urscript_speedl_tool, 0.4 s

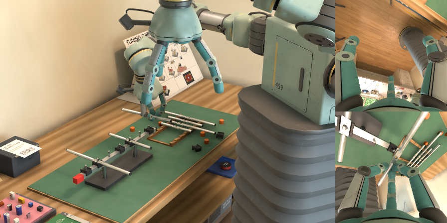R -38 747 1683, 18 94 29, 51 -34 79, 7, tips 0 -15 147, 7 6 147, -7 6 147. L 16 371 975, 0 100 0, -38 0 92, 142, tips 0 82 147, 71 -41 147, -71 -41 147. Base. Camera 906, 0 40 92, 100 -1 0

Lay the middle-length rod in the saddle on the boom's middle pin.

speedl(in_tool([-0.002, -0.227, -0.087, -0.02, -0.01, 0.02]), a=5) # right
rq_move(255) # right
set_thumb([0.000, 0.000, 0.000]) # right
set_index([0.000, 0.000, 0.000]) # right
set_middle([0.000, 0.000, 0.000]) # right
speedl(in_tool([0.000, 0.000, 0.000, 0.00, 0.00, 0.00]), a=5) # left
rq_move(0) # left
set_thumb([0.000, 0.000, 0.000]) # left
set_index([0.000, 0.000, 0.000]) # left
set_middle([0.000, 0.000, 0.000]) # left
set_base([0.000, 0.000, 0.000])
